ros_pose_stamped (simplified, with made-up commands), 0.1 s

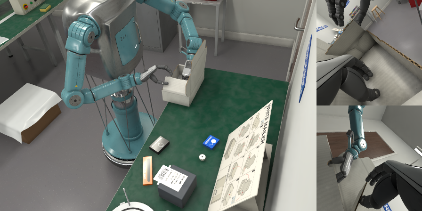R 380 -76 933, 92 10 -38, 26 57 78, 38, tips 12 21 124, 21 74 125, 4 74 125. L 445 39 818, 7 0 -100, -3 100 0, 35, tips 15 -22 125, 21 -73 125, 4 -72 126. Base. Camera 907 -1127 1880, -36 62 -69, 91 41 -10
right_pose: {position: {x: 0.3797, y: -0.0763, z: 0.9327}, orientation: {x: 0.358, y: 0.749, z: 0.296, w: 0.473}}
right_gripper: {position: 0.0382}
right_thumb: {thumb_x: 0.0124, thumb_y: 0.0207, thumb_z: 0.1241}
right_index: {index_x: 0.0213, index_y: 0.0738, index_z: 0.1250}
right_middle: {middle_x: 0.0041, middle_y: 0.0739, middle_z: 0.1250}
left_pose: {position: {x: 0.4454, y: 0.0385, z: 0.8180}, orientation: {x: -0.017, y: 0.999, z: -0.002, w: 0.034}}
left_gripper: {position: 0.0354}
left_thumb: {thumb_x: 0.0153, thumb_y: -0.0223, thumb_z: 0.1245}
left_index: {index_x: 0.0209, index_y: -0.0729, index_z: 0.1254}
left_middle: {middle_x: 0.0045, middle_y: -0.0724, middle_z: 0.1257}
base: {forward: 0.0000, left: 0.0000, turn_left: 0.000}

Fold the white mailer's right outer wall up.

right_pose: {position: {x: 0.3793, y: -0.0588, z: 0.9118}, orientation: {x: 0.375, y: 0.718, z: 0.352, w: 0.469}}
right_gripper: {position: 0.0359}
right_thumb: {thumb_x: 0.0164, thumb_y: 0.0227, thumb_z: 0.1241}
right_index: {index_x: 0.0213, index_y: 0.0740, index_z: 0.1251}
right_middle: {middle_x: 0.0041, middle_y: 0.0744, middle_z: 0.1253}
left_pose: {position: {x: 0.4447, y: 0.0402, z: 0.8095}, orientation: {x: -0.017, y: 0.999, z: 0.002, w: 0.034}}
left_gripper: {position: 0.0429}
left_thumb: {thumb_x: 0.0143, thumb_y: -0.0186, thumb_z: 0.1248}
left_index: {index_x: 0.0218, index_y: -0.0805, index_z: 0.1265}
base: {forward: 0.0000, left: -0.0001, turn_left: 0.000}
